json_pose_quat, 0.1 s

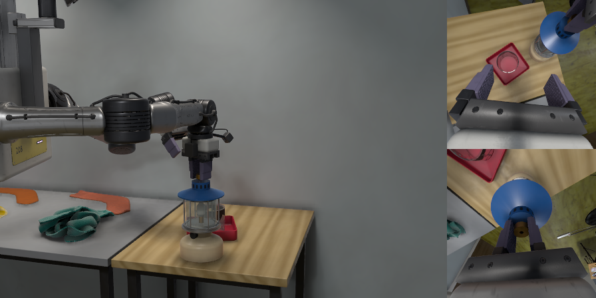R 538 78 237, 0 -1 -100, 83 -56 0, 25. L 473 260 274, 52 -37 -77, -58 -82 0, 94. Base. Camera 718 -1336 562, -8 98 -18, 100 8 -1
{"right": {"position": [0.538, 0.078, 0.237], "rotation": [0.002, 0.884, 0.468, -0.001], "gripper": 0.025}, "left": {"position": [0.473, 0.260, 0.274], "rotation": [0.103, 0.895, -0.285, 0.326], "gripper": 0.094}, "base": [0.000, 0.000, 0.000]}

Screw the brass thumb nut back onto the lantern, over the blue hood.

{"right": {"position": [0.539, 0.077, 0.237], "rotation": [0.002, 0.959, 0.282, -0.002], "gripper": 0.000}}
